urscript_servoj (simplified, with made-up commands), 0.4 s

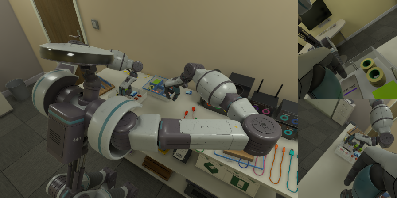R joints 119 65 -89 123 112 -60 -37, 551 -158 204, 1 0 -100, 0 100 0, 2, tips 21 42 153, 24 74 155, 9 54 93. L joints 120 46 -115 99 125 -98 -131, 546 248 39, -18 0 -98, 98 0 -18, 45, tips 21 -13 153, 21 -103 155, 9 -55 93. Torso joints 429. Base. Camera -226 -562 943, 61 46 -65, 57 -82 -5
right: servoj([2.0769, 1.1344, -1.5542, 2.1524, 1.9604, -1.0545, -0.6492])
right: rq_move(250)
right: set_thumb([0.021, 0.042, 0.153])
right: set_index([0.024, 0.074, 0.155])
right: set_middle([0.009, 0.054, 0.093])
left: servoj([2.0983, 0.8013, -1.9994, 1.7360, 2.1743, -1.7085, -2.2894])
left: rq_move(158)
left: set_thumb([0.021, -0.013, 0.153])
left: set_index([0.021, -0.103, 0.155])
left: set_middle([0.009, -0.055, 0.093])
set_torso([0.429])
set_base([0.000, 0.000, 0.0000])

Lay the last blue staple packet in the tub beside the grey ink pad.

right: servoj([2.0772, 1.1352, -1.5533, 2.1530, 1.9616, -1.0545, -0.6496])
right: set_thumb([0.021, 0.041, 0.153])
left: servoj([2.0611, 0.7470, -2.0050, 1.6297, 2.2829, -1.8235, -2.3175])
left: set_index([0.022, -0.103, 0.155])
set_base([0.000, 0.000, -0.0001])
